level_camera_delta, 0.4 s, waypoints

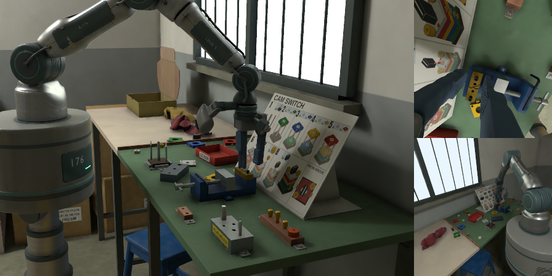R 112 410 1283, 0 100 0, -93 0 -37, 33. Base. Camera 509, 0 25 97, 100 -1 0

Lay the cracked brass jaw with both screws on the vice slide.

R495496506500500500500 B500500500
